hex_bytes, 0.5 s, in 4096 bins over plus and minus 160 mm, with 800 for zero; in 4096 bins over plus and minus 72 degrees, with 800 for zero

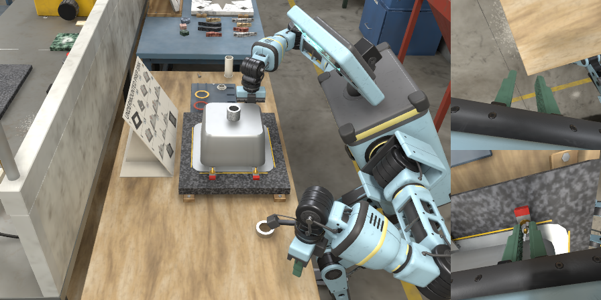R 128 994 1434, -1 100 -7, 100 1 4, 12. L 214 886 641, 0 100 0, 50 0 87, 31. Base. Camera 1076, 2 63 77, 100 -3 0

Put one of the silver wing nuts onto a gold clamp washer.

8037FE8228008008009EC800800800800800800B7D800800800
